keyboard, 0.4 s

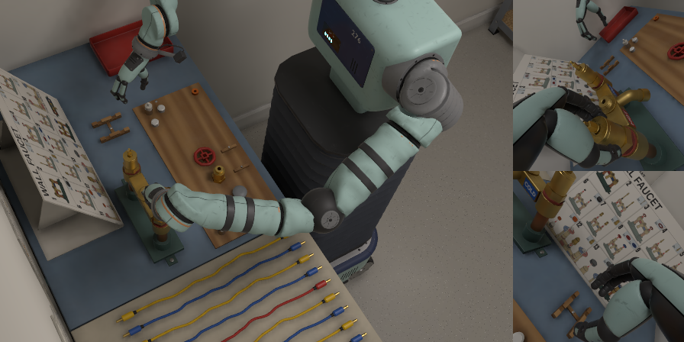R -180 1312 988, 0 100 -1, -76 -1 -65, 45, tips 12 10 104, 21 68 105, 5 68 105. L -88 1282 654, 1 100 -1, 62 -1 -79, 31, tips 14 -17 105, 19 -61 105, 5 -60 105. Base. Camera 1458, 8 86 51, 100 -9 0

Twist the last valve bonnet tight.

L> w1 q48 z2 index 0 1 0
